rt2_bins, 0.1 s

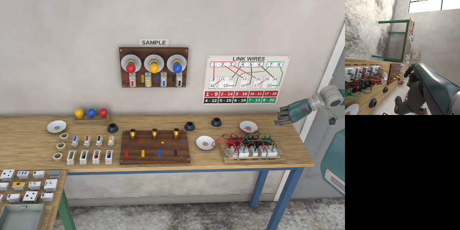R 414 -44 1094, 74 20 -64, -27 96 -1, 37, tips 15 11 113, 15 83 114, 6 44 74, -10 40 66, -21 39 59. Base. Camera -211 902 1916, 66 -42 -63, -51 -86 3

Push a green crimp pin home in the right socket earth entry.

1 128 128 128 128 128 128 157 128 128 128 128 128 128 128 128 128 128 128 128 128 128 128 128 128 128
